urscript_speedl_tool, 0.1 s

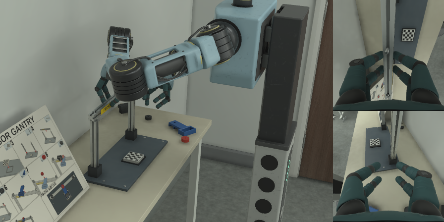R -22 795 1909, -41 57 -71, -86 0 50, 32, tips 19 -24 131, 19 24 131, -19 24 131, -19 -24 131. L -157 689 1650, -12 99 4, 93 13 -35, 13, tips 19 14 129, 19 -15 130, -19 -15 130, -19 15 130. Base. Camera 924, 2 40 92, 100 -4 0

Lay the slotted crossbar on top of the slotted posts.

speedl(in_tool([0.000, 0.000, 0.000, 0.00, 0.00, 0.00]), a=5) # right
rq_move(182) # right
set_thumb([0.000, 0.000, 0.000]) # right
set_index([0.000, 0.000, 0.000]) # right
set_middle([0.000, 0.000, 0.000]) # right
set_ring([0.000, 0.000, 0.000]) # right
speedl(in_tool([-0.006, -0.002, 0.025, 0.00, 0.00, 0.00]), a=5) # left
rq_move(255) # left
set_thumb([0.000, 0.000, 0.000]) # left
set_index([0.000, 0.000, 0.000]) # left
set_middle([0.000, 0.000, 0.000]) # left
set_ring([0.000, 0.000, 0.000]) # left
set_base([0.000, 0.000, 0.00])
